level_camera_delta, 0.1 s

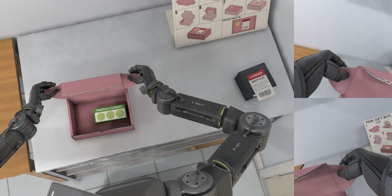R -59 1206 455, -80 57 18, 23 2 97, 11, tips 13 28 104, 18 53 105, 4 51 105, -10 52 102, -23 54 92. L -338 1204 404, 66 58 48, 58 0 -81, 11, tips 13 -27 105, 17 -51 106, 3 -51 106, -11 -52 102, -23 -54 92. Base. Camera 1402, 0 96 29, 100 0 0

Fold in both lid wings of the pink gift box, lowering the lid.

R500500500500500500501t500497500i500497500m500496500r500495500l500501500 L500500500500500500491t500498500i500507500m500506500r500505500l500501500 B500500500
